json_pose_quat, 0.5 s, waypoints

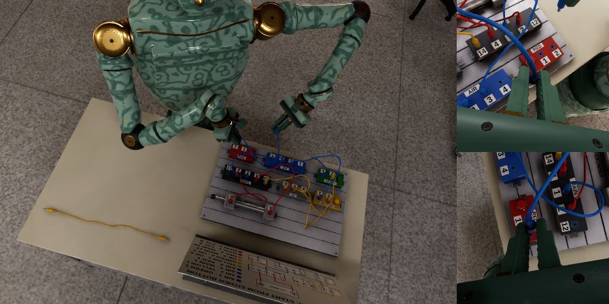R 324 106 1005, 24 44 -86, 87 -50 -1, 10. L 315 250 1021, 19 -63 -75, -96 -29 0, 10. Base. Camera 830 -143 2083, -39 17 -90, 23 97 9
{"right": {"position": [0.324, 0.106, 1.005], "rotation": [0.136, -0.836, -0.482, -0.223], "gripper": 0.010}, "left": {"position": [0.315, 0.250, 1.021], "rotation": [0.208, 0.751, -0.559, 0.283], "gripper": 0.010}, "base": [0.000, 0.000, 0.000]}

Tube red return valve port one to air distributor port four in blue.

{"right": {"position": [0.319, 0.137, 0.921], "rotation": [0.159, -0.820, -0.486, -0.259], "gripper": 0.000}, "left": {"position": [0.357, 0.262, 0.923], "rotation": [0.207, 0.752, -0.559, 0.282], "gripper": 0.000}}
